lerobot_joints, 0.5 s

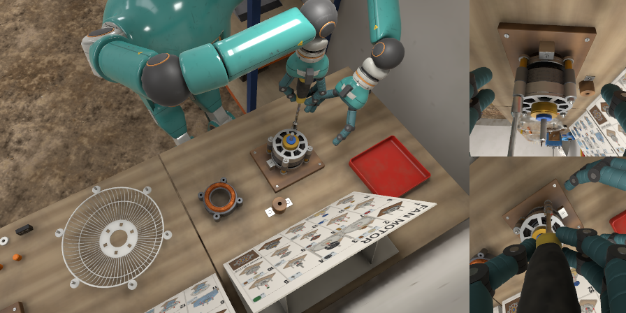R joints 140 35 -81 79 116 -95 28, 479 52 245, 0 1 -100, 69 73 1, 15, tips 0 -17 145, 12 15 146, -12 16 146. L joints 123 70 -98 91 -41 62 19, 533 111 126, -12 -56 -82, 97 -23 1, 105, tips 0 61 146, 12 -60 147, -12 -61 147. Torso joints 386. Base. Camera 777 -405 930, -37 29 -88, 66 75 -3
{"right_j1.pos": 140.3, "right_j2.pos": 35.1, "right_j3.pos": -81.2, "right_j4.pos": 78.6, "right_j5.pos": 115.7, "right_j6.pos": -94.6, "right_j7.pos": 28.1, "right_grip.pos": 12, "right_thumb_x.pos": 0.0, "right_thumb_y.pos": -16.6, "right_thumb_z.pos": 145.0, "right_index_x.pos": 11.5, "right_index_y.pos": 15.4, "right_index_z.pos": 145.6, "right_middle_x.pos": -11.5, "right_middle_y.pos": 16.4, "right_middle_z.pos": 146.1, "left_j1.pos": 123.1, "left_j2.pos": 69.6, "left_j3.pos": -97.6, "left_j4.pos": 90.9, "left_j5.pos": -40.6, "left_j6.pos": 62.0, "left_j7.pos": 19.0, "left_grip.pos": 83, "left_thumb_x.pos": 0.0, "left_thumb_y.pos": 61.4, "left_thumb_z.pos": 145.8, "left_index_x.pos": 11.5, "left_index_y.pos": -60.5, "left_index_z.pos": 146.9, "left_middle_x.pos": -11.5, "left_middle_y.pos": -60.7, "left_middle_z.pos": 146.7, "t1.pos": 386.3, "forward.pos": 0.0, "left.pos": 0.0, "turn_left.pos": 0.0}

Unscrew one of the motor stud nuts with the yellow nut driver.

{"right_j1.pos": 135.7, "right_j2.pos": 33.7, "right_j3.pos": -74.0, "right_j4.pos": 77.5, "right_j5.pos": 110.4, "right_j6.pos": -99.4, "right_j7.pos": -37.9, "right_grip.pos": 0, "right_thumb_x.pos": 0.0, "right_thumb_y.pos": 5.4, "right_thumb_z.pos": 135.0, "right_index_x.pos": 11.5, "right_index_y.pos": -5.5, "right_index_z.pos": 135.6, "right_middle_x.pos": -11.5, "right_middle_y.pos": -3.5, "right_middle_z.pos": 137.2, "left_j1.pos": 122.9, "left_j2.pos": 69.6, "left_j3.pos": -97.6, "left_j4.pos": 90.9, "left_j5.pos": -40.6, "left_j6.pos": 61.9, "left_j7.pos": 18.9, "left_grip.pos": 84, "left_thumb_x.pos": 0.0, "left_thumb_y.pos": 62.2, "left_thumb_z.pos": 145.9, "left_index_x.pos": 11.5, "left_index_y.pos": -60.6, "left_index_z.pos": 146.7, "left_middle_x.pos": -11.5, "left_middle_y.pos": -60.9, "left_middle_z.pos": 147.0, "t1.pos": 386.8, "forward.pos": -0.2, "left.pos": 0.0, "turn_left.pos": 0.0}
